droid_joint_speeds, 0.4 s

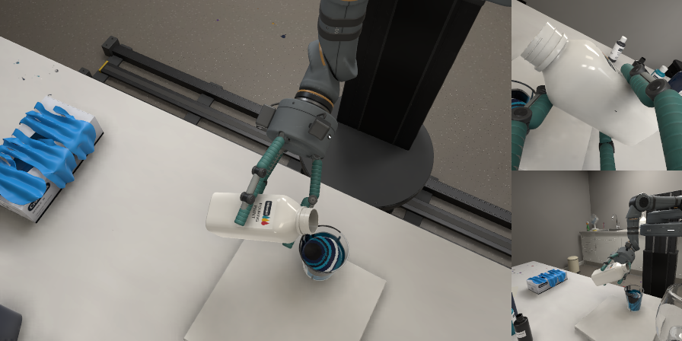R joints -74 113 79 100 113 86 -92, 638 -47 148, 96 4 -29, 29 -37 88, 86. Torso joints 832. Camera 874 93 835, -41 -24 -88, -47 88 -2

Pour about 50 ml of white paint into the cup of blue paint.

[-0.07, 0.04, 0.05, -0.04, 0.08, 0.03, -0.22, 0.36, 0.000]
